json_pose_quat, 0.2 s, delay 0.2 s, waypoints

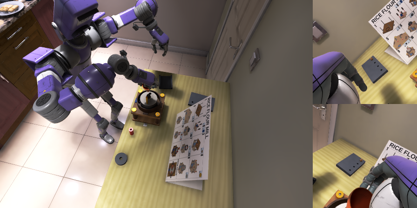R 507 6 1130, -11 21 -97, 89 45 0, 46, tips 15 15 124, 24 76 125, 6 76 125, -10 43 56. L 458 215 1163, -2 1 -100, -100 -5 2, 21, tips 15 -22 124, 15 -71 125, 6 -44 74, -10 -40 66. Base. Camera 816 -452 1786, -27 48 -83, 86 50 1
{"right": {"position": [0.507, 0.006, 1.130], "rotation": [0.100, -0.523, -0.845, -0.059], "gripper": 0.046, "thumb": [0.015, 0.015, 0.124], "index": [0.024, 0.076, 0.125], "middle": [0.006, 0.076, 0.125], "ring": [-0.010, 0.043, 0.056]}, "left": {"position": [0.458, 0.215, 1.163], "rotation": [0.003, 0.726, -0.688, -0.008], "gripper": 0.021, "thumb": [0.015, -0.022, 0.124], "index": [0.015, -0.071, 0.125], "middle": [0.006, -0.044, 0.074], "ring": [-0.010, -0.040, 0.066]}, "base": [0.000, 0.000, 0.000]}

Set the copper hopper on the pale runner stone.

{"right": {"position": [0.504, 0.024, 1.099], "rotation": [0.102, -0.521, -0.845, -0.062], "gripper": 0.032, "thumb": [0.016, 0.028, 0.122], "index": [0.023, 0.069, 0.124], "middle": [0.006, 0.071, 0.123], "ring": [-0.010, 0.042, 0.057]}, "left": {"position": [0.458, 0.214, 1.164], "rotation": [0.003, 0.726, -0.688, -0.007], "index": [0.015, -0.072, 0.126], "middle": [0.006, -0.044, 0.073], "ring": [-0.010, -0.040, 0.065]}}
